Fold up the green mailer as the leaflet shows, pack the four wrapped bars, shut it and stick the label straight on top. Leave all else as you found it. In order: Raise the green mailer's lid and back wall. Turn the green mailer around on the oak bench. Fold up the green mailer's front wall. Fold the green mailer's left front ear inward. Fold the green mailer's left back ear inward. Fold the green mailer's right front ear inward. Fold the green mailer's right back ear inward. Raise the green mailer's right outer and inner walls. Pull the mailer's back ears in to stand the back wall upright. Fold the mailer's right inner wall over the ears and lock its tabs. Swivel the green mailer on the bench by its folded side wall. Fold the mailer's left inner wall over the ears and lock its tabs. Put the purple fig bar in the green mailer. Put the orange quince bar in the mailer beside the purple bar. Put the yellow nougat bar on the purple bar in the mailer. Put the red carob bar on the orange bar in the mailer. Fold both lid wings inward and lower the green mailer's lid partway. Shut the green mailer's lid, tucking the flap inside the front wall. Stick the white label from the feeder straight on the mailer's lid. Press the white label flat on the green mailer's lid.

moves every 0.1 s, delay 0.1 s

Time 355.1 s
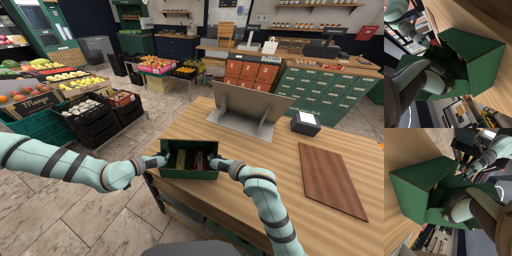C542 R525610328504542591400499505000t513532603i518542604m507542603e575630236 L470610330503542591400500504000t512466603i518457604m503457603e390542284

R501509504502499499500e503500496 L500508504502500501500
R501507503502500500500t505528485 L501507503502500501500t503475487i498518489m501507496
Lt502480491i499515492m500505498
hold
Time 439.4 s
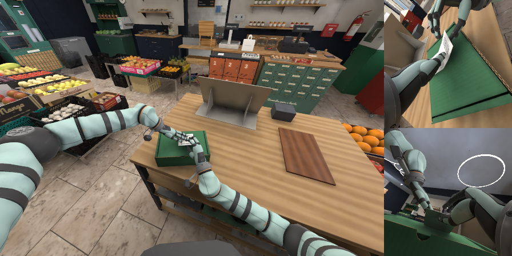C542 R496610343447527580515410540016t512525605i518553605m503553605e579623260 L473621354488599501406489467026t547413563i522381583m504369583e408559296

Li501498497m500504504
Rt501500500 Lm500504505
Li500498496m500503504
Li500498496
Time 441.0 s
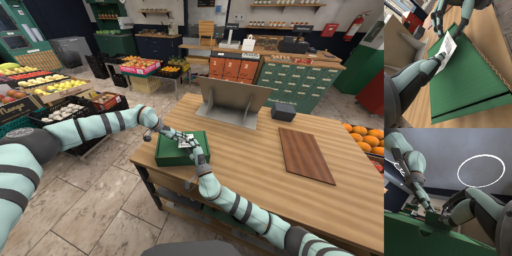C542 R496611341447527580515410540018t511522605i518553605m503553605e579624259 L473622354490599502406491467026t547413563i522380581m504370584e407560295

Lm498508509
Lm498509509
Rt503504499 Lm498508509
Lm498509509
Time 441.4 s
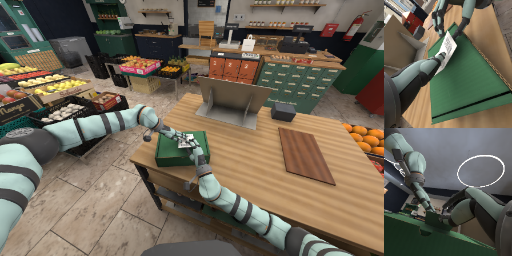C542 R496611341447527580515410540016t512524604i518553605m503553605e579624258 L473622354490599502406491467026t547413563i522380581m504370584e407560295

Rt503503500
R500498497500500497500 L499503500m498510509
R499498496501500493500 L499505500
R499498496501500490500 Lm498509510
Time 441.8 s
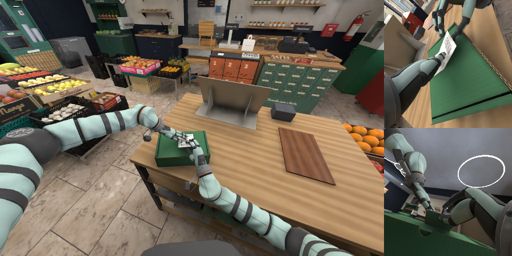C542 R496611341447528580513409540015t513525604i518553605m503553605e579624259 L473622354490599502406491467025t547413563i522380581m504370585e407560295

R499499496500500489500 Lm497510510
R499499496500499489500 Lm497510510
R499499495501499489500 Lm497511511
R500499496501500493500t501500500
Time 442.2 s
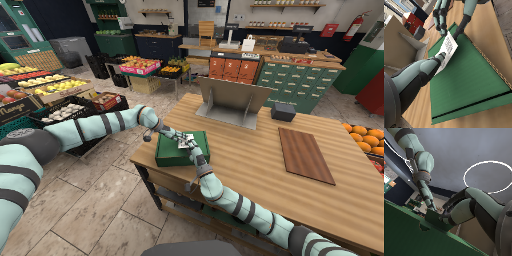C542 R495611340452535581499408539014t513526605i518553605m503553605e582623260 L473622354490599502406492468026t547413563i522380581m504370584e407560295

R500499499t499500500
Rt498499500 Lm497511511
hold
hold
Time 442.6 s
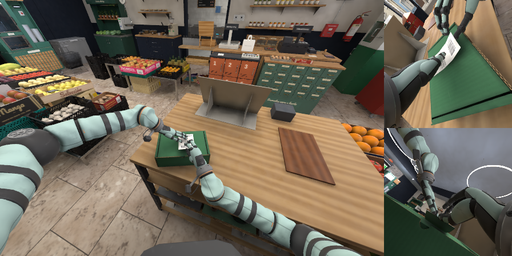C542 R495611339455537581493408538014t514526604i518553605m503553605e582622261 L473622355490599502406491468026t547413563i522380581m504370585e407560296

hold
Lm497512511
R500499501
hold
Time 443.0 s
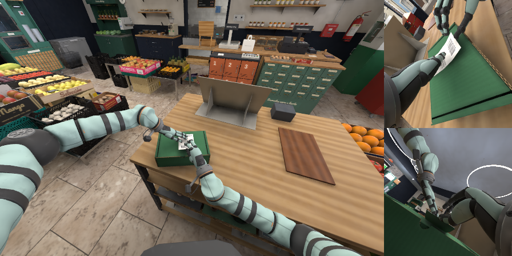C542 R495611339454537581493408538014t513526604i518553605m503553605e582622261 L473622355490599502406492468025t547413563i522380581m504370585e407560296

Lm497512511
Lm497512512
hold
R501499498e503498502
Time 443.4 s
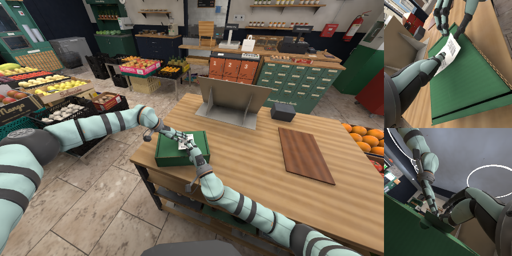C542 R495611339454537581493408538014t513526604i518553605m503553605e582622261 L473622355490600502406492468025t547413563i522380581m504371585e407560296

R501498493
R502498489
R503497488
R506493487
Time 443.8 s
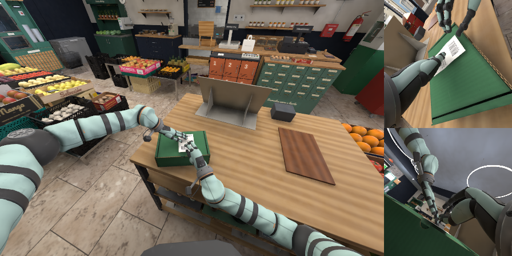C542 R496611336455537581493408538014t513526604i518553605m503553605e584622260 L473622355490600503406492468025t547413563i522380581m504371585e407560296

R513487484
R521482483
R527480486e527490491
R533480491500500500500e532485493
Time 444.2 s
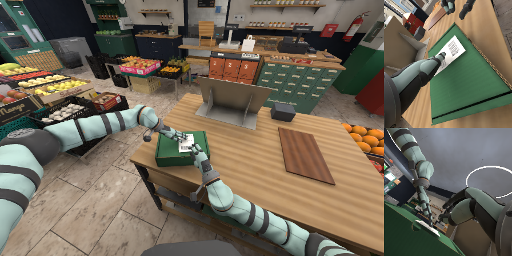C542 R501606330455537581493408539014t513526604i518553605m503553605e590621255 L473622355490600503406492468025t547413563i522380581m504371585e407560296

R540480496e537481491
R544479499e539476488
R546479501e539472486
R547480501e537469484 Lm497513511
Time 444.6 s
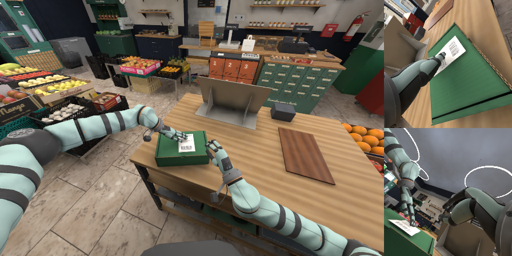C542 R518598327454538580492408539014t513526604i518553605m503553605e606613251 L473622355490600503406492468025t547413563i522380581m504371585e407560296

R546480501e535468481
R536483501e525473483
R518491501 Lm498513512
Lm498512511
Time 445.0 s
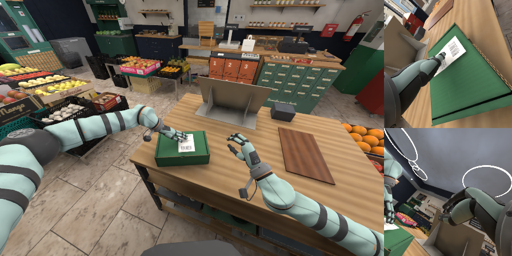C542 R537590327454538580492408539014t513526604i518553605m503553605e621599243 L473622355490600503406492468025t547413563i522380581m503372586e407560296

hold
hold
hold
hold
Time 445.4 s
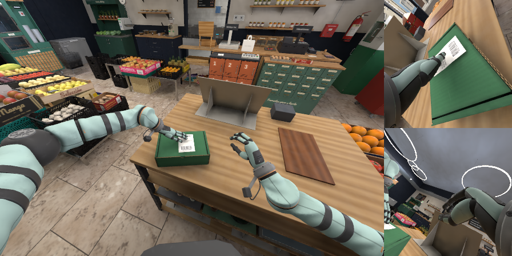C542 R538589328454537581493408539014t513526604i518553605m503553605e621598243 L473622355490600503406492468025t547413563i522380581m504372586e407561296

R499499499 Lm498512512
R498499499
Lm498513512
Lm498513512
hold
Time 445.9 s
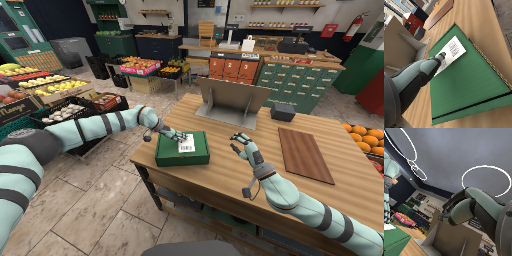C542 R538589327455537581493408539014t513526604i518553605m503553605e621599243 L473622355490600503406492468025t547413563i522380581m504371586e407560296

L498504500
L498500499
L498494498499500504500m497512511
L498490494502503505500
R499498499 L499488488505506505500m499509508
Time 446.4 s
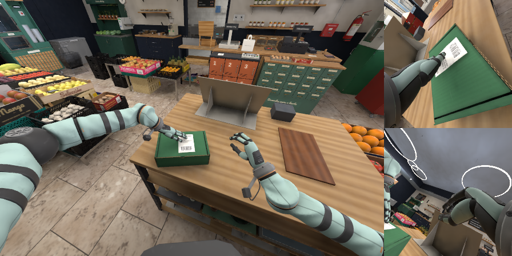C542 R538589327455538581493408539014t513526604i518553605m503553605e621599242 L473620354489599503406490469022t547413563i522380581m502377592e407559295

L500494486504505504500m501507505
L500502487m502497498
L499507491m502491493
L498509496m503491492
